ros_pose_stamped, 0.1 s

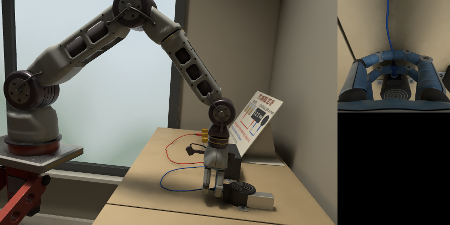R 331 -597 15, -1 3 -100, 99 16 0, 0, tips 18 -6 129, 18 3 129, -18 10 128, -18 -10 128. Base. Camera -464 -705 403, 93 30 -19, 32 -95 6
pose: {position: {x: 0.3314, y: -0.5966, z: 0.0154}, orientation: {x: -0.646, y: -0.763, z: -0.010, w: 0.015}}
gripper: {position: 0.0000}
thumb: {thumb_x: 0.0182, thumb_y: -0.0056, thumb_z: 0.1288}
index: {index_x: 0.0184, index_y: 0.0034, index_z: 0.1289}
middle: {middle_x: -0.0184, middle_y: 0.0100, middle_z: 0.1275}
ring: {ring_x: -0.0184, ring_y: -0.0099, ring_z: 0.1275}
base: {forward: 0.0000, left: 0.0000, turn_left: 0.000}

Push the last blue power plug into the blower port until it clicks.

pose: {position: {x: 0.3330, y: -0.6056, z: 0.0164}, orientation: {x: -0.646, y: -0.763, z: -0.008, w: 0.013}}
thumb: {thumb_x: 0.0184, thumb_y: 0.0146, thumb_z: 0.1113}
index: {index_x: 0.0184, index_y: -0.0272, index_z: 0.1003}
middle: {middle_x: -0.0184, middle_y: -0.0210, middle_z: 0.1035}
ring: {ring_x: -0.0184, ring_y: 0.0211, ring_z: 0.1035}
